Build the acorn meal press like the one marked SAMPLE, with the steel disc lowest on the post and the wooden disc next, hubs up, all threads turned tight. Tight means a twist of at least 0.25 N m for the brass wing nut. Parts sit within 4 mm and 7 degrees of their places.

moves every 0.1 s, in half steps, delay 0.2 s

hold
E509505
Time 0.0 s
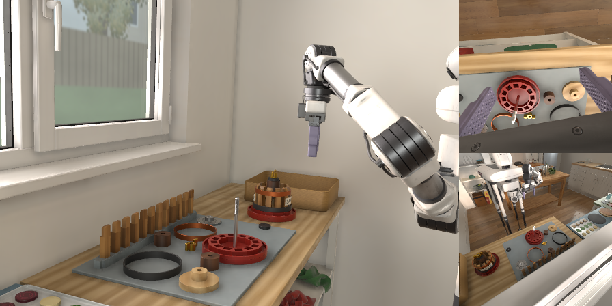C508 R555539527500600500478500402110e581524453

E530515
E551526
E558530
E544523
hold
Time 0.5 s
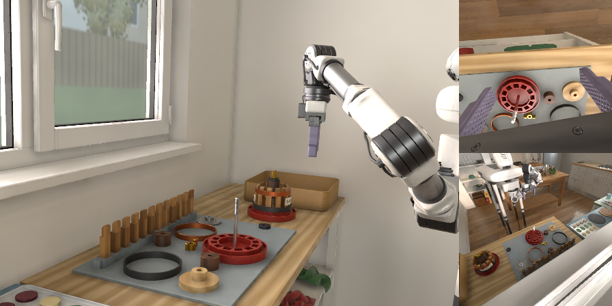C508 R555539527500600500478500402110e581524453

hold
hold
hold
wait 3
R500492500e500492500
R500478500e500478500
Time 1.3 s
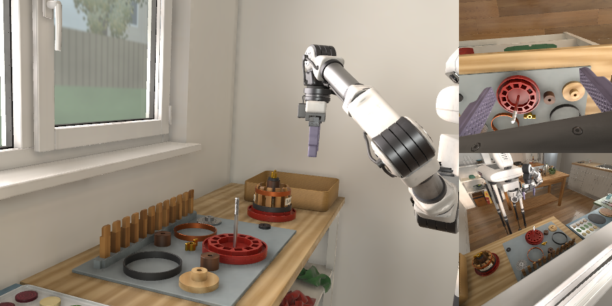C508 R555539527500600500478500402110e581524453

R500462500e500464500
R500452500e500456502
R500450500e501454504
R500456500e500458502
R500462500e498462500
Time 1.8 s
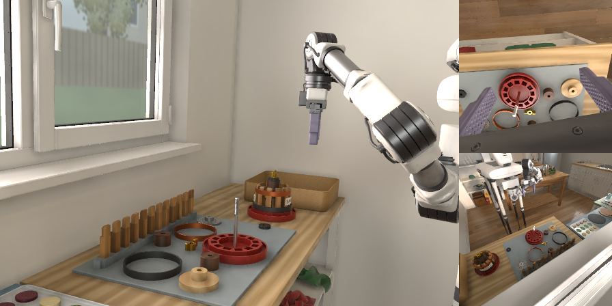C508 R555529527500600500478500402110e582515453

R500462500e498462498
R500458500e500458500
R500458500e500458500
R500468500e502462498
R500484500e501476496
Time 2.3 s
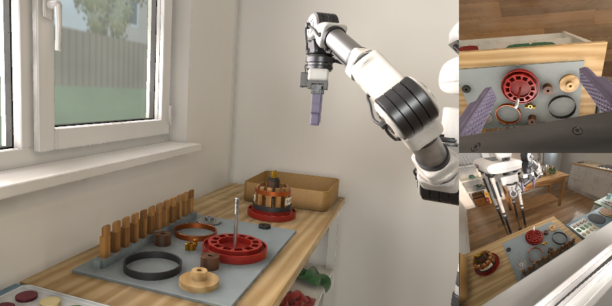C508 R555518527500600500478500402110e581504453

R500496500
hold
hold
hold
hold
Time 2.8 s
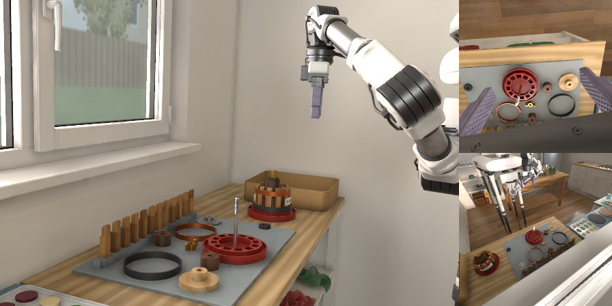C508 R555516527500600500478500402110e581501453

B505500498
B517500492
B532499484
B545498478
B555498474
B560498472
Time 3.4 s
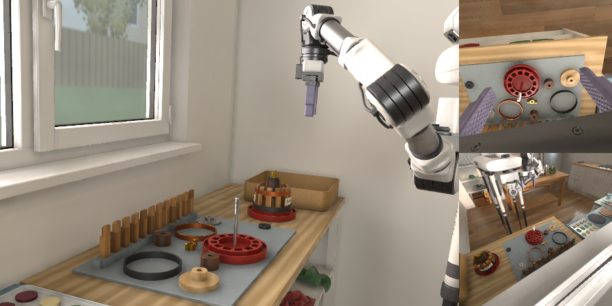C508 R548516533500600500475500403110e568501460

B560498472
B555498474
B546498477
B533499483
B519499490
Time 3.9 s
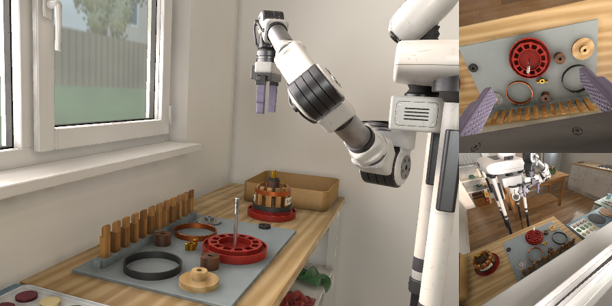C508 R522516556500600500466500406110e536501481

hold
hold
hold
hold
hold
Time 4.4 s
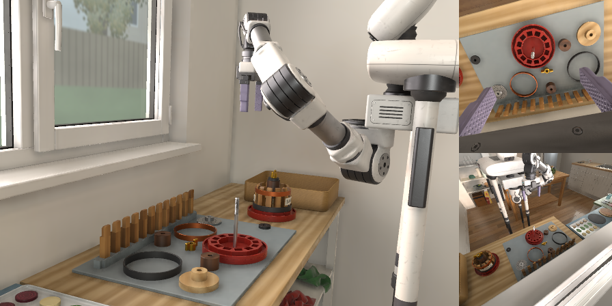C508 R517516562500600500463500407110e532501485

hold
hold
R497512510499486498500
R493528525498470494494
R490546541497452488500
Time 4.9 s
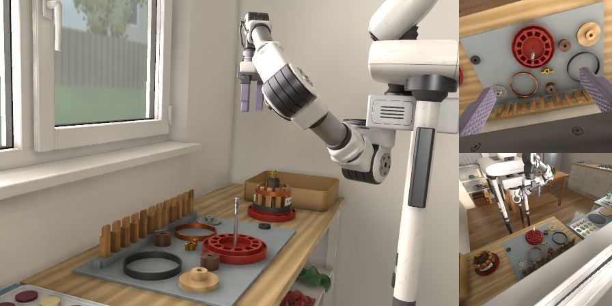C508 R517516562500600500464500407110e532500485

R487562555500434485489
R484574567501420482500e473506528
R480580575503412481494e450540531
R478584580507408480500e444560527
R477586583511408480494e457558517
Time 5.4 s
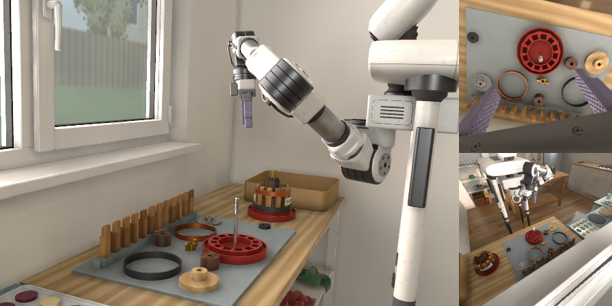C508 R514531576513599502520500402094e526501492

R477584583515408483500e463564509
R475584583516406487495e471558503
R472584585520406490500e486532502
R469584584521408494495
R468582582523408497500
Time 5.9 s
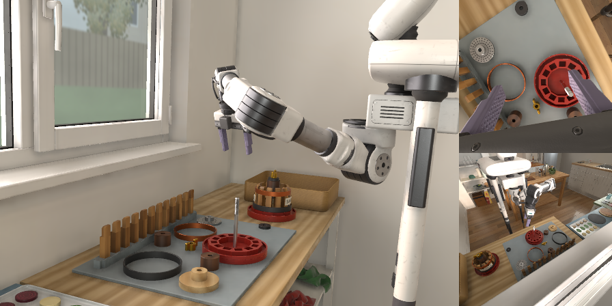C508 R507554598516595527587499451083e517514496

R468580580524408501495
R471574572523416504500
R473566562519426505500e481488555
R472562559516428507495e456548561
R470566559516426509500e439602574
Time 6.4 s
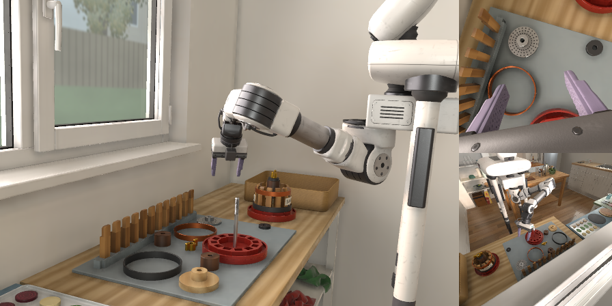C508 R499576618486588546596500529073e515509505

R468568560516422513495e443602594
R465572564515416516500e456580632
R466574565512412519496
R470572559510416520500
R474562549507426519500
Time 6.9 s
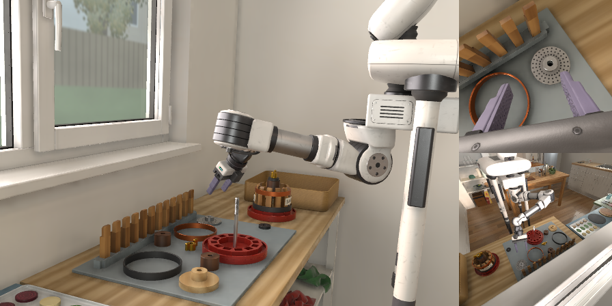C508 R491594634448579532553500585059e502531534

R483544533503446514500
R489528522500464511500
R496514510500482506500
hold
hold
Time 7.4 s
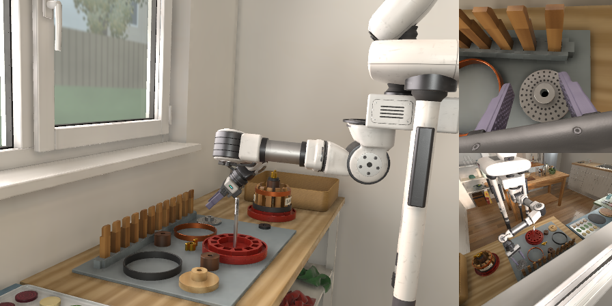C508 R486607644430571503504500600060e504542559

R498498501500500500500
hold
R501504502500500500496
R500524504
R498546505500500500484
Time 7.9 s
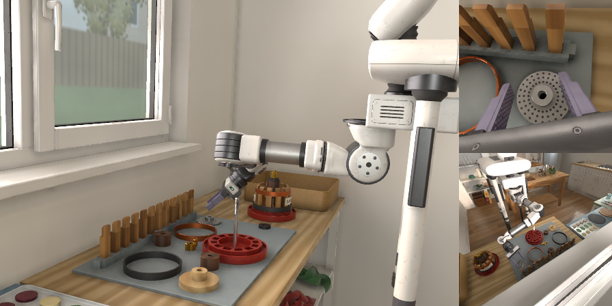C508 R486608644429571502503500600060e504542559

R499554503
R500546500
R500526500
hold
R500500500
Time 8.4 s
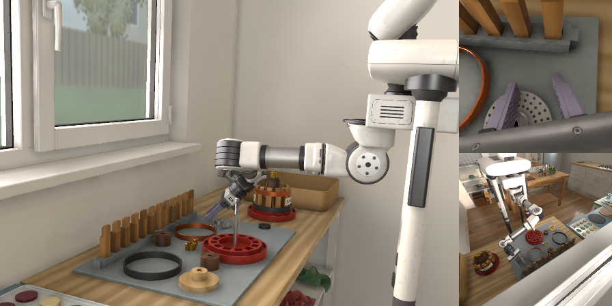C508 R485619644429571502503500600044e504548561

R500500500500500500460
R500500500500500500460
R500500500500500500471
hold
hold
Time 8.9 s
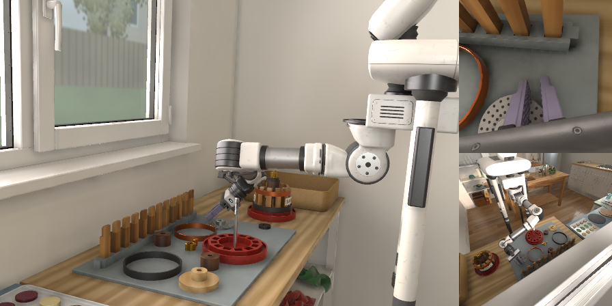C508 R485619644429571502503500600001e504548561

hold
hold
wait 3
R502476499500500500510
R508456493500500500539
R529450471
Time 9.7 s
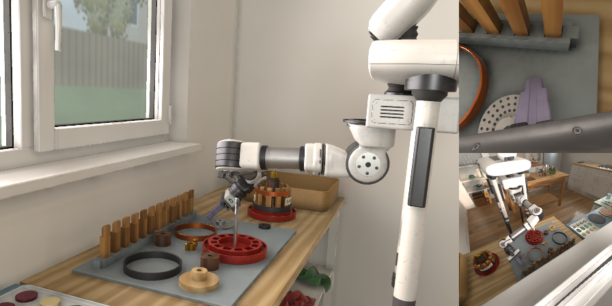C508 R485618644429571502503500600000e504547561

R547458451500500500540
R548470453500500500540e491476473
R537486464497500499538e498482484
R520496479
R506500493500498500500
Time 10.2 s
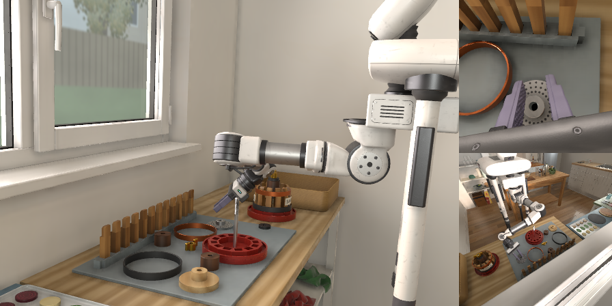C508 R494607636429571503503500600042e503541554

hold
hold
R500526500500500500497
R501552502500500500485
R501556502
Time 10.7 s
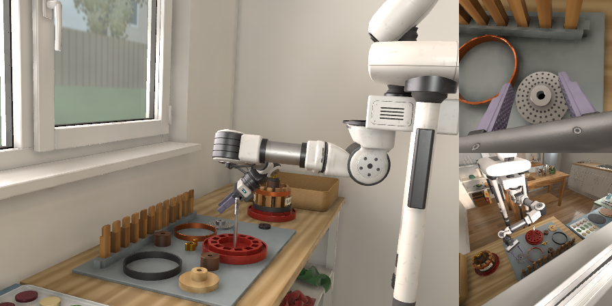C508 R496607634429570502502500600059e503542554

R500546500
R500526500
hold
hold
R500500500500502500460
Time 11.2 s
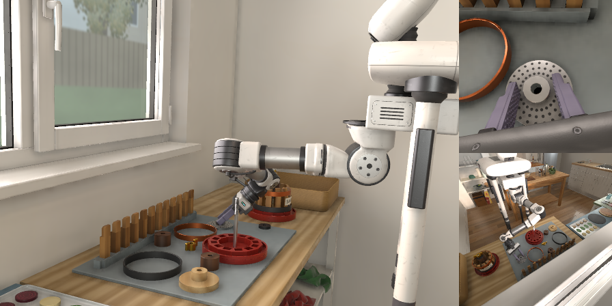C508 R496619634429571502502500600044e503547556

R500500500500502500460
R500500500500500500460
hold
R500500500500500500467
hold
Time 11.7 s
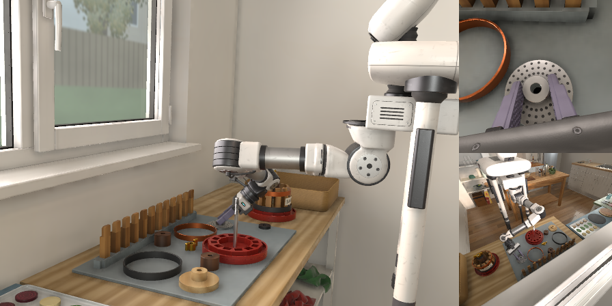C508 R496619634429571502503500600033e503547556

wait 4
R500474500
R499442498500502500500
R499410492500516500500
R499398481500534500500
R500416463500562500500
R501442450500586500500e513428318
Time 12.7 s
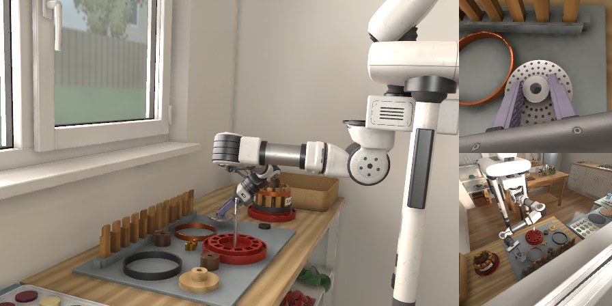C508 R496605633430571508511500599033e502537547

R505456442498596501500e536434296
R509460442500594500500e560436307
R512468450500580500500e568436354
R508474460500564500500e564430407
R508480467500554500500e560414452
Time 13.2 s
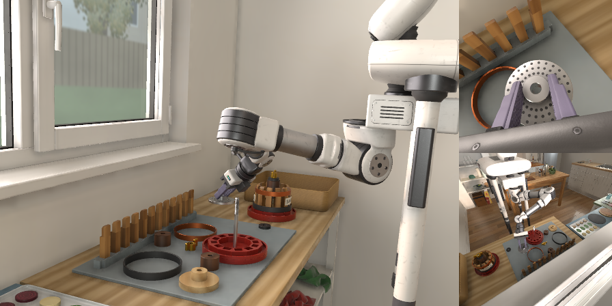C508 R497591620455571554577500564033e512519501

R506480467499550498500e562396482
R506482472502540499500e553402504
R499484481503528501500e534442504
R496488484501522502500e513502478
R500490483500522500500e497562445
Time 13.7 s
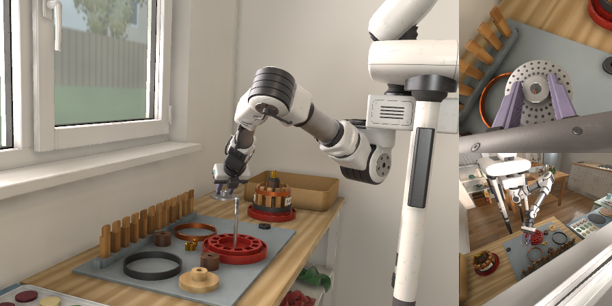C508 R500586611483571568597500524033e526497496

R504490483500524500500
R504488483500524500500
R504490483500524500500
R503490481500524500500
R506486472500536500500
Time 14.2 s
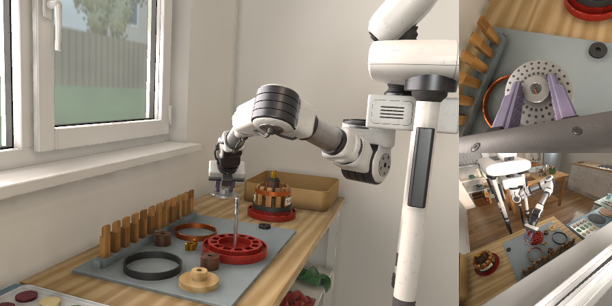C508 R500583607498571570600500504033e525517482

R509474453500562500500
R512466435500582500500
R514462428499588498500
R512466433499582498500
R507474448500564500500
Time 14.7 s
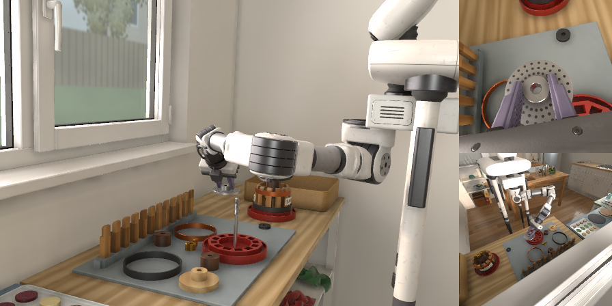C508 R502576595533571563589500454033e523539479

R505484465500542500500
R504492483500520500500
hold
hold
R507500486498500501500
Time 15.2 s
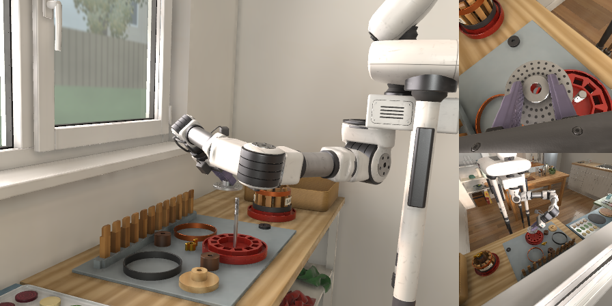C508 R504571585556570544562500422033e519541483

R515500468
R524500452e532498461
R528500446499500498500e539494456
R526502453e534500462
R519504467e524502475
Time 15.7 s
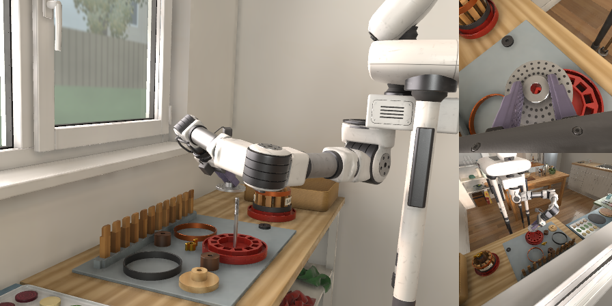C508 R508572577555571544562500422033e525540476

R510514481e509506485
R503526492
R497530499
R498532501
R500534500
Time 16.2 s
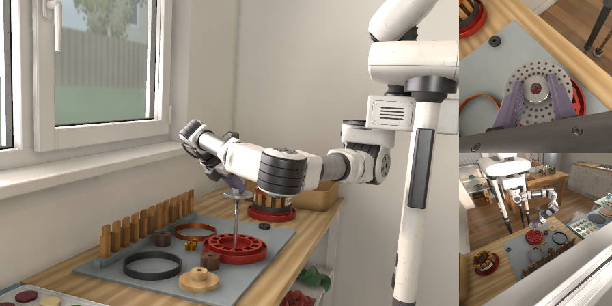C508 R511576571556570544562499422033e529543472

R500534500
R500532500
R500532500
R500532500
R499530498
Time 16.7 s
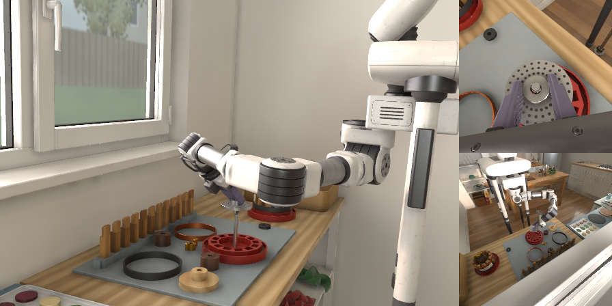C508 R511585571556570544562499422033e529548472

R499518498
R499508498498500501500
hold
hold
R502500499
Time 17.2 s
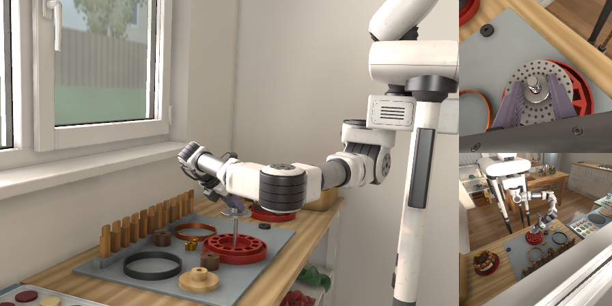C508 R511588571556570544562499422033e529550472

R502494499
R502492499
hold
R500506500
R498512501
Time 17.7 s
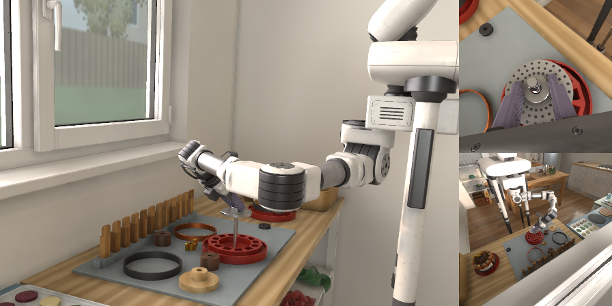C508 R512588571556571543562499422033e529549472

R500510500
hold
hold
hold
R500524500
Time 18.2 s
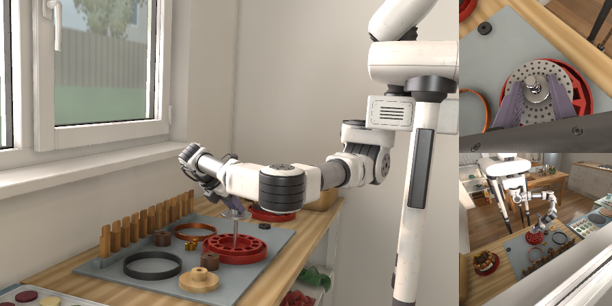C508 R512590571556571543562499422033e529550472

R500550500
R499566498e501528504
R497570499e501526504
R499572498
R500568500
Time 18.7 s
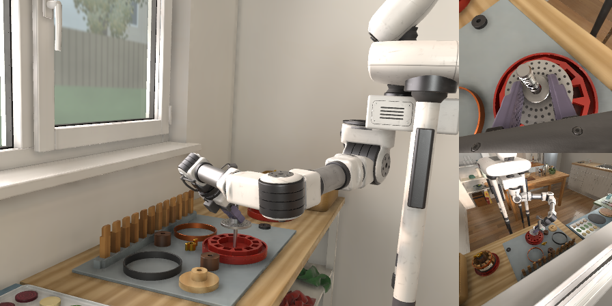C508 R512600571556570543562499422033e530556472

R500552500
R500534500
R499516498
hold
hold
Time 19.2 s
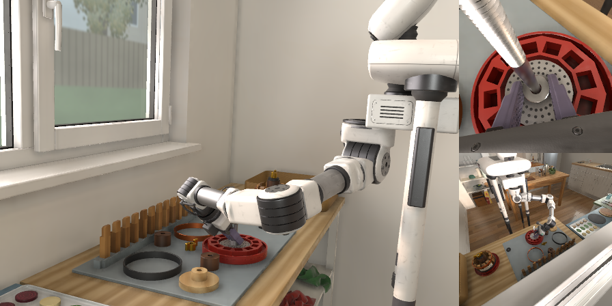C508 R512614571556571543562499422033e530562473

R500502500500500500513
hold
hold
hold
hold
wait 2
